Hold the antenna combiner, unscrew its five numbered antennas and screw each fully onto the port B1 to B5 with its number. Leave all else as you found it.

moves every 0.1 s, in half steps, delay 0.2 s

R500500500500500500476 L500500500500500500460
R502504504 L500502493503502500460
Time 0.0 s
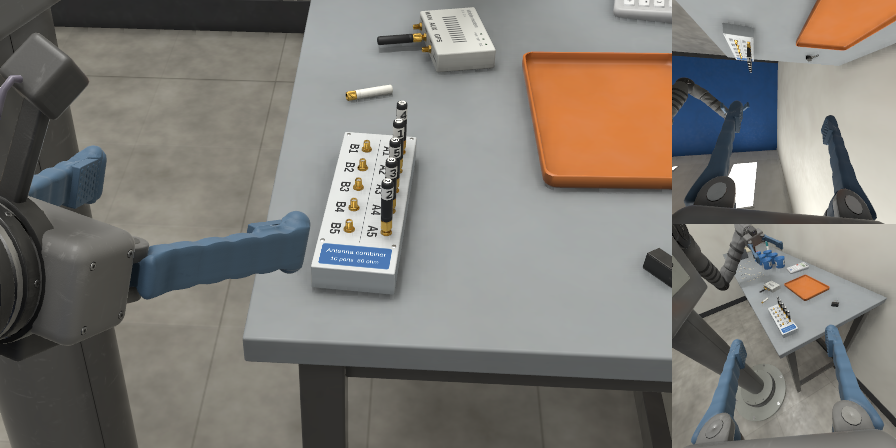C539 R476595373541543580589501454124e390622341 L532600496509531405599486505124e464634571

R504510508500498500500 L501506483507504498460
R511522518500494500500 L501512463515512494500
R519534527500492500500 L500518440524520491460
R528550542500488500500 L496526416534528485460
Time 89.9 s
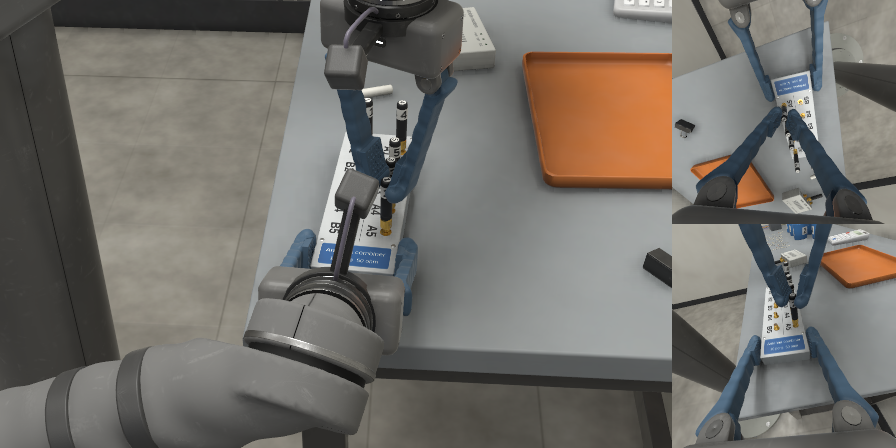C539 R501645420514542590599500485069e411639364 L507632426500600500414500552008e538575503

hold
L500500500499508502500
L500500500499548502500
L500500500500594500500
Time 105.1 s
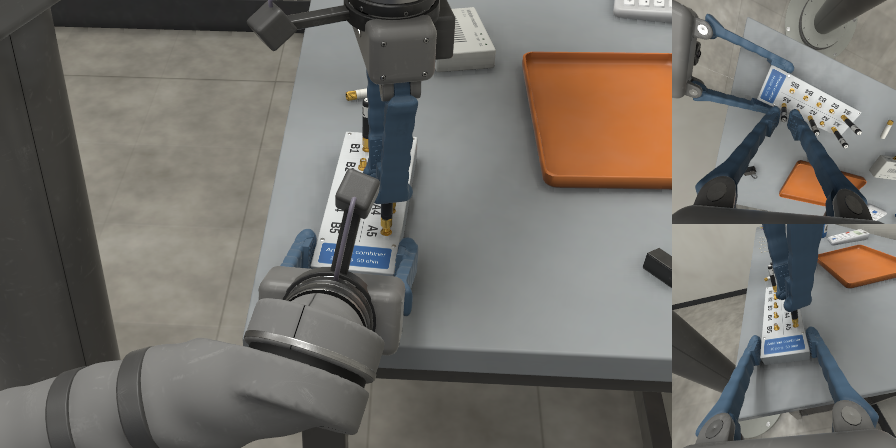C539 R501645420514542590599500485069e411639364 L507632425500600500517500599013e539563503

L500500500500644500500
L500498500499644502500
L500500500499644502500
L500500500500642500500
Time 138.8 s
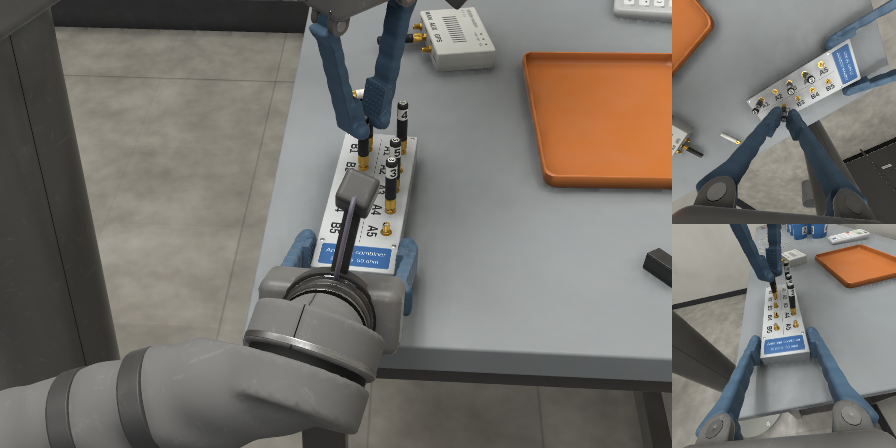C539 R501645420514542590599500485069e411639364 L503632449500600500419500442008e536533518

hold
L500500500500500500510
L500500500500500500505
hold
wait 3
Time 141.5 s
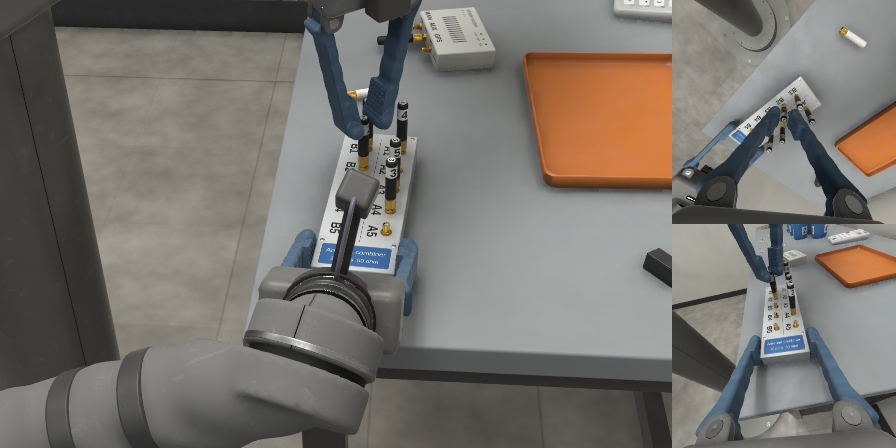C539 R501645420514542590599500485069e411639364 L503632449500600500571500570013e540558523

L500500500500358500500
L500500500501356498500
L499500502501356498500
L500500500500358500500
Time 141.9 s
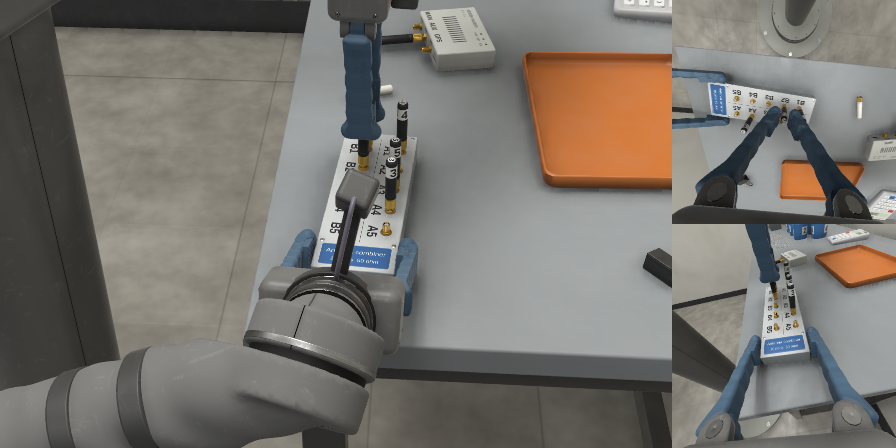C539 R501645420514542590599500485069e411639364 L503632449500600500493500600013e540566524

L500500500500366500500
L500500500500406500500
hold
hold
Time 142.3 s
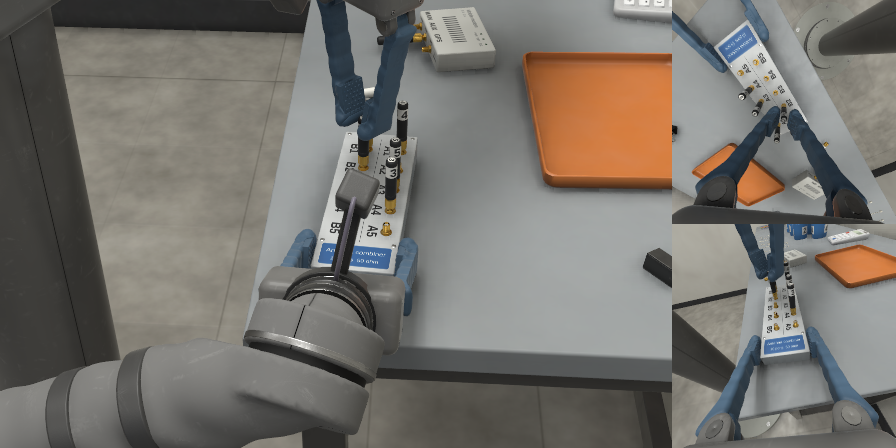C539 R501645420514542590599500485069e411639364 L502632449500600500418500557013e539574524

L500500500500498500500
hold
L500500500500500500487
hold
hold
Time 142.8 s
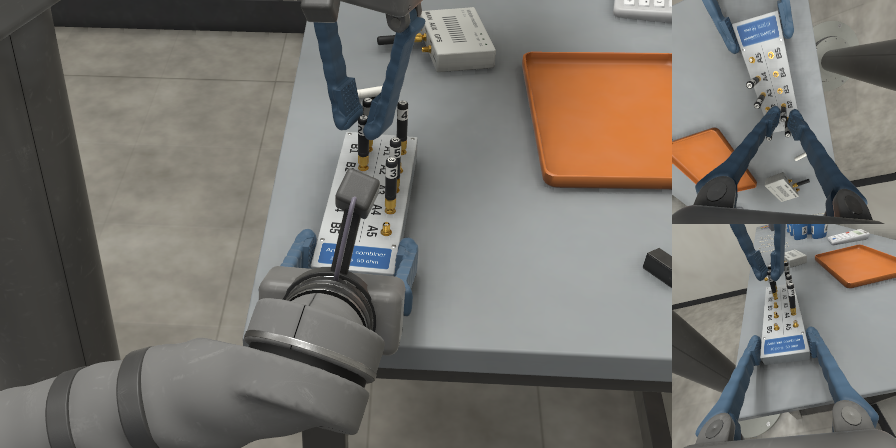C539 R501645420513542590599500485069e411639364 L502632449500600500415500552013e539574524

hold
hold
L500500500
L500500500500506500500
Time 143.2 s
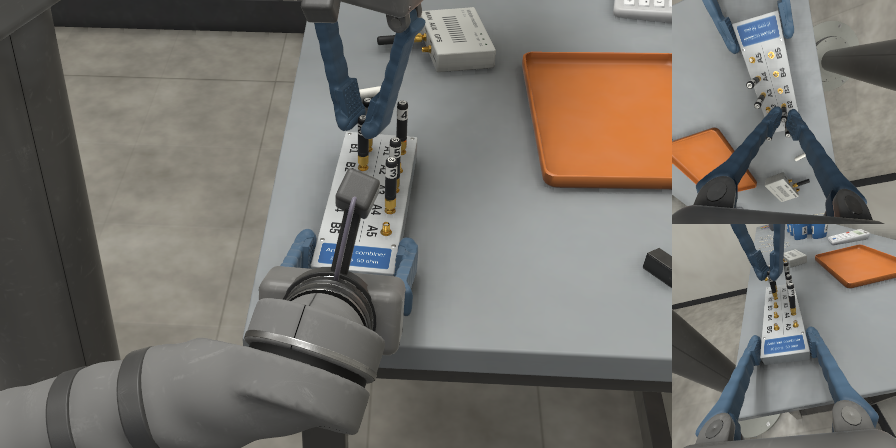C539 R501645420513542590599500485069e411639364 L502632449500600500415500552008e539574524

L500500500500544500500
L500500500500588500500
L500500500500620500500
L500500500500630500500
L500500500500632500500e504446498
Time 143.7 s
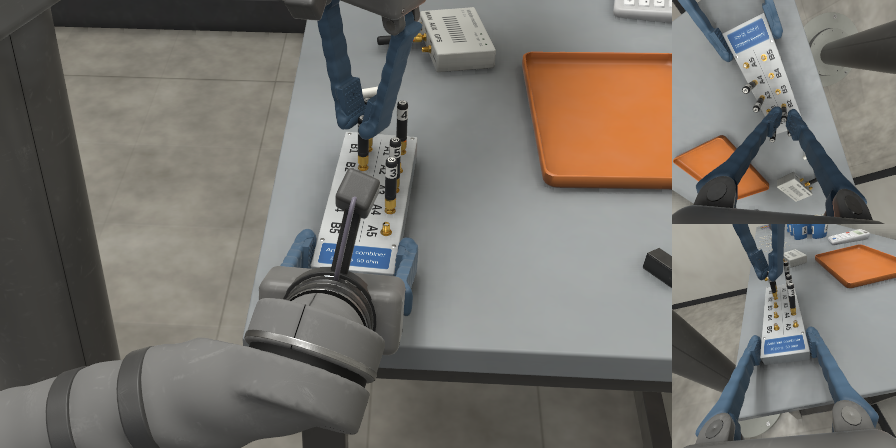C539 R501645420513542590599500485069e411639364 L502632449500600500435500576008e539570524

L500500500500632500500
L500500500500634500500
L500500500500634500500
L500500500500634500500
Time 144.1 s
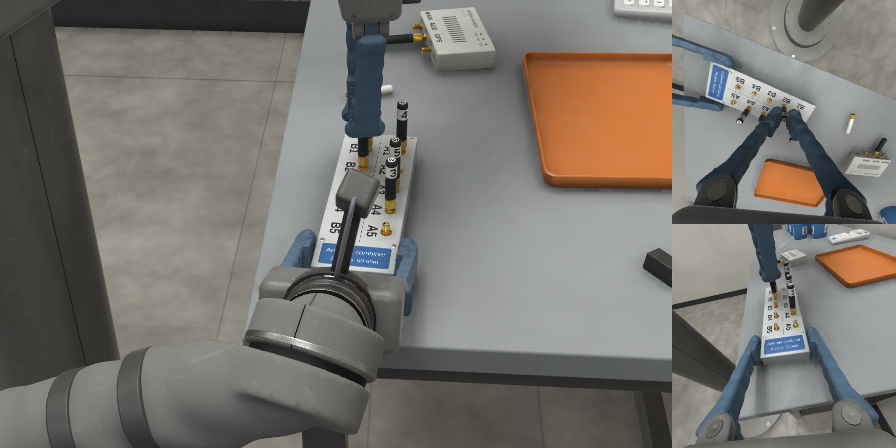C539 R501645420513542590599500485069e411639364 L502632449500600501519499598008e540561523

L500500500500634500500
L500500500500634500500
L500500500500634500500
L500500500499632502500
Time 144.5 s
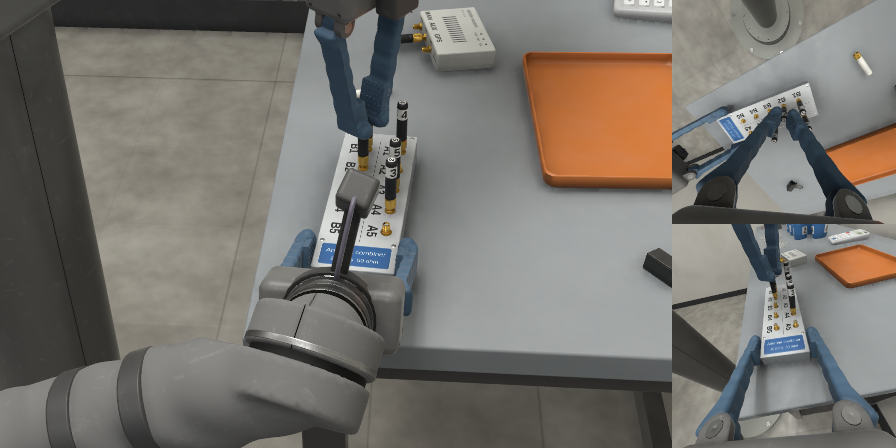C539 R501645420513542590599500485069e411639364 L502632449500600501578500562008e540554522

L500500500499632502500
L500500500500632500500
L500500500500634500500
L500500500500634500500
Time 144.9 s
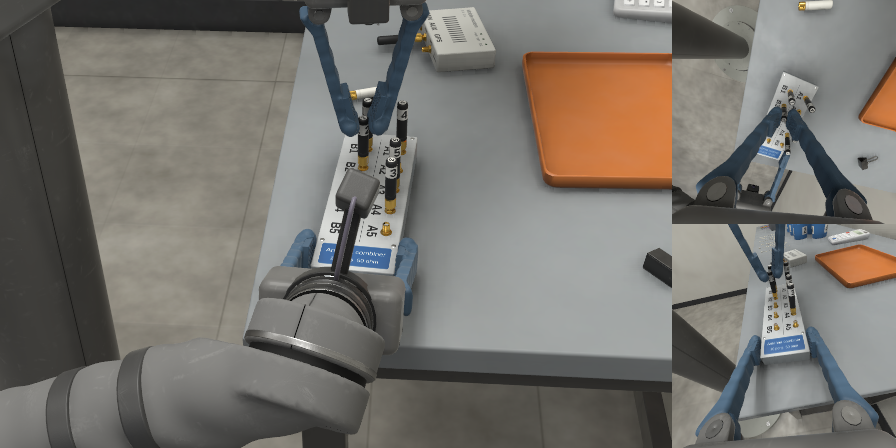C539 R501645420513542590599500485069e411639364 L502632449500600500597500477008e539548521

L500500500500634500500
L500500500500634500500
L500500500500632500500
L500500500500626500500
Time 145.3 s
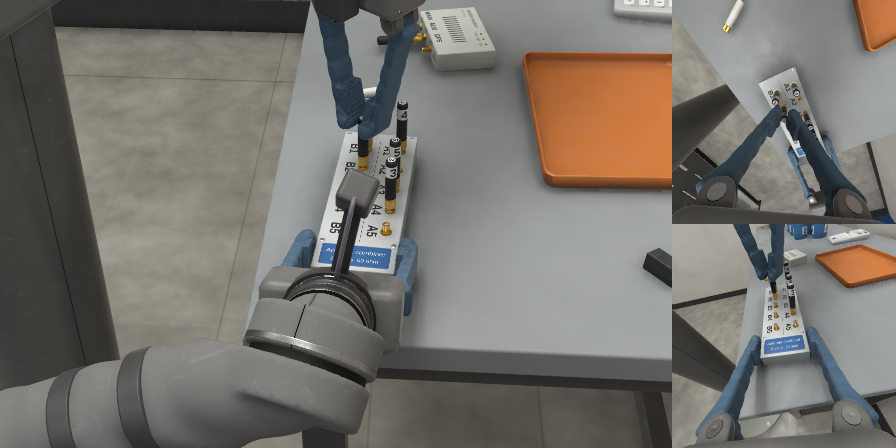C539 R501645420513542590599500485069e411639364 L503632449500600500550500414008e538542520

L500500500500616500500
L500500500500604500500
L500500500500594500500
L500500500500584500500
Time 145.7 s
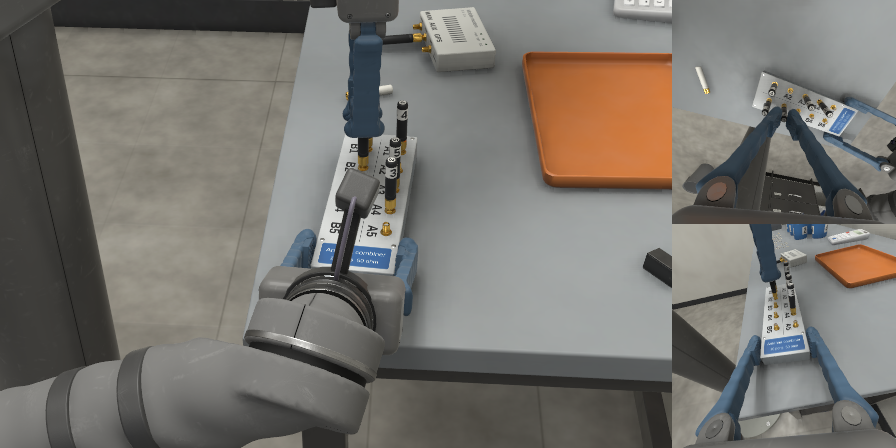C539 R501645420513542590599500485069e411639364 L503632449500600500489500401008e537538519

L500500500500576500500
L500500500500568500500
L500500500500562500500
L500500500500556500500
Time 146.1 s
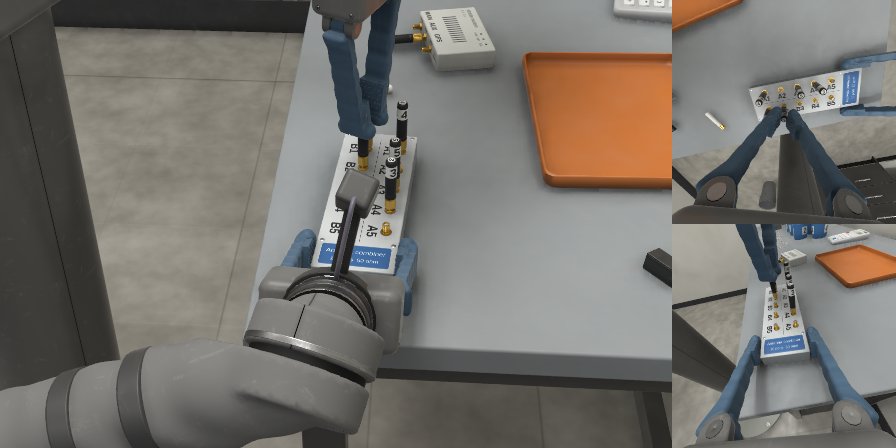C539 R501645420513542590599500485069e411639364 L503632449500600500442500418008e536535518

L500500500500548500500
L500500500500532500500
hold
hold
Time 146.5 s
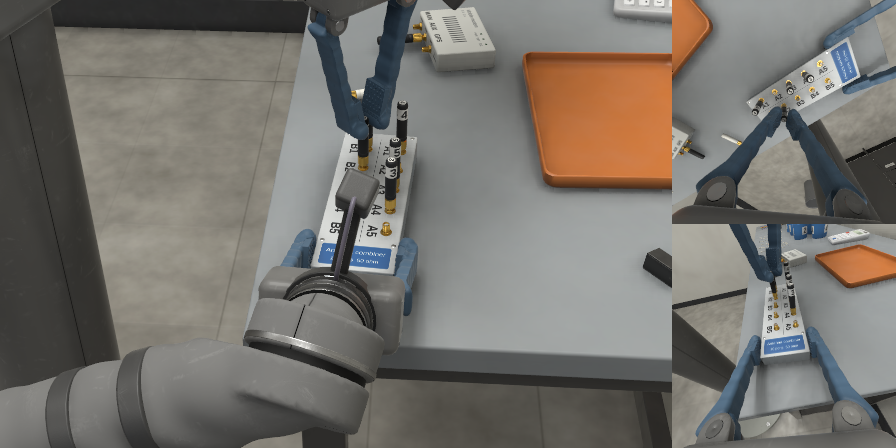C539 R501645420513542590599500485069e411639364 L502632449500600500419500441008e536533518

hold
L500500500500500500510
L500500500500500500506
hold
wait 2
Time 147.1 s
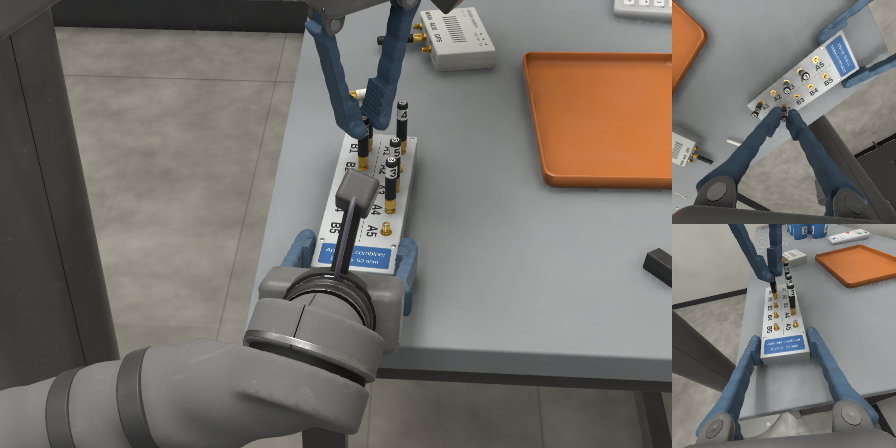C539 R501645420513542590599500485069e411639364 L502632449500600500417500444008e535533518

hold
L500498500
L500484500
L500470497
L503460490
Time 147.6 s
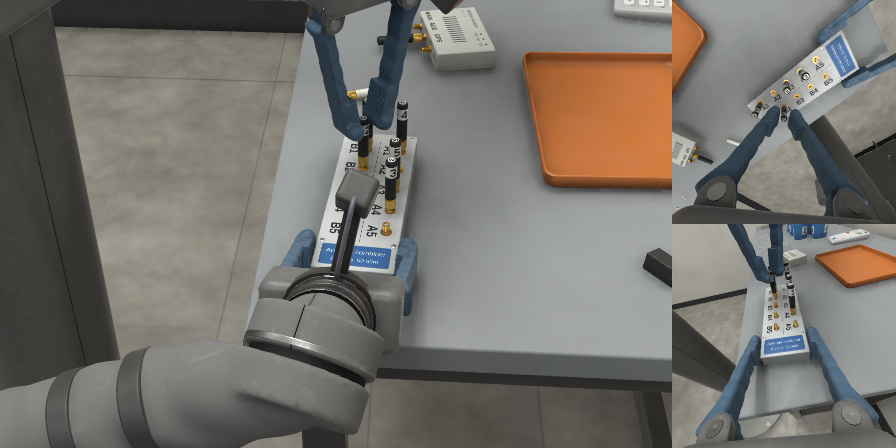C539 R501645420513542590599500485069e411639364 L502632449500600500417500444015e535533518

L506462479
L516474457
L523488437
L526500427
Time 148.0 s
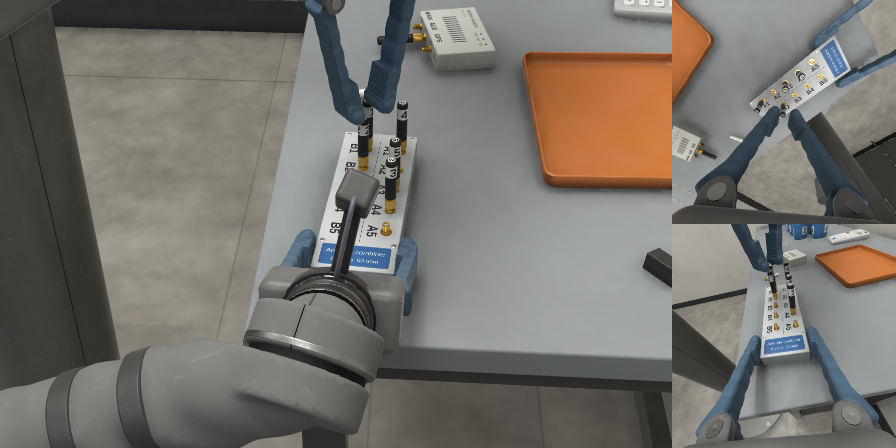C539 R501645420513542590599500485069e411639364 L503626447500600500417500444015e534529517

L524508433
L515520454
L509532474
L503538490
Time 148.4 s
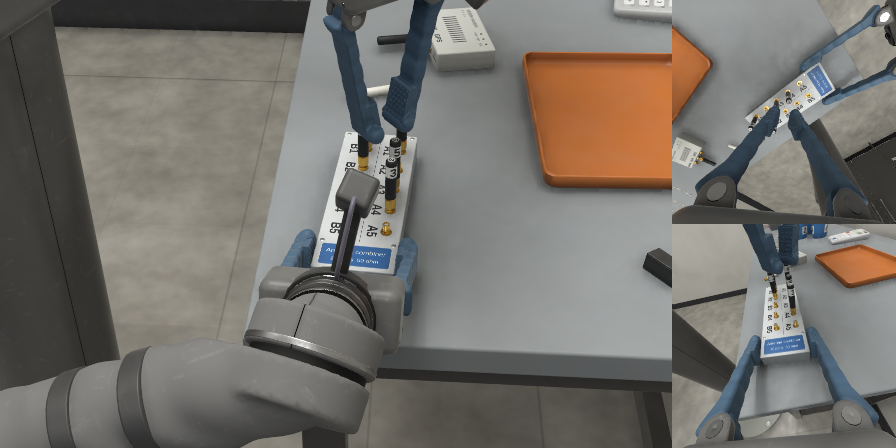C539 R501645420513542590599500485069e411639364 L507626435500600501417500444015e534531507

L502534497
L500522500
hold
hold
